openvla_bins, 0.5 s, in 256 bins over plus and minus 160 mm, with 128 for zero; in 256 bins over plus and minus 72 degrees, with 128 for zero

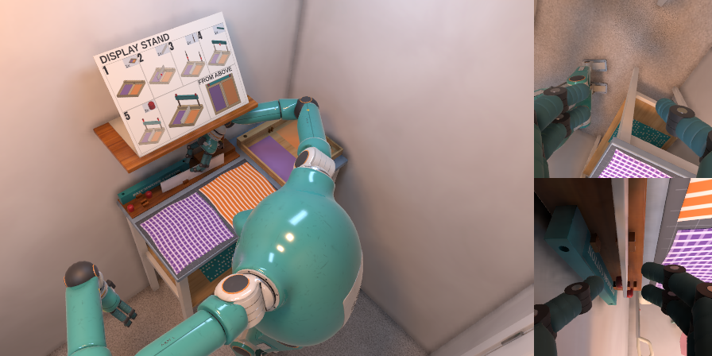R -295 -53 1537, -61 72 33, 60 69 -39, 34, tips 0 -26 145, 12 25 146, -12 25 146. L -418 380 1097, 7 64 77, -90 -30 32, 60, tips 0 39 146, 12 -38 146, -12 -38 146. Base. Camera 1270, 8 -63 -77

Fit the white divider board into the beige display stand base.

124 143 145 124 130 126 70 128 128 128 128 128 128 128 128 128 128 128 128 128 128 128 123 128 128 128 128 128 128 128 128 128 128 128 128
